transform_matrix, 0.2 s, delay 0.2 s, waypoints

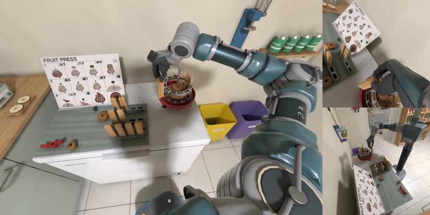R 524 -240 262, 1 1 -100, 99 13 1, 7, tips 15 36 124, 24 58 125, 7 58 125, -10 40 62, -20 38 55. Base. Camera 121 -40 606, 56 -29 -77, -46 -89 0
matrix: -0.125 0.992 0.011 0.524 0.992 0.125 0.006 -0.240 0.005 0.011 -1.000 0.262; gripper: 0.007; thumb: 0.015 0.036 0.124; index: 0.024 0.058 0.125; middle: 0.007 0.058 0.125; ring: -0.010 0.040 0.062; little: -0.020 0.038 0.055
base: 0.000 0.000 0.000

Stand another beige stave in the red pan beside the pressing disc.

matrix: -0.499 0.866 0.020 0.523 0.867 0.499 0.020 -0.352 0.008 0.027 -1.000 0.302; gripper: 0.000; thumb: 0.017 0.053 0.118; index: 0.022 0.050 0.122; middle: 0.006 0.049 0.121; little: -0.020 0.038 0.054
base: 0.000 -0.001 0.000
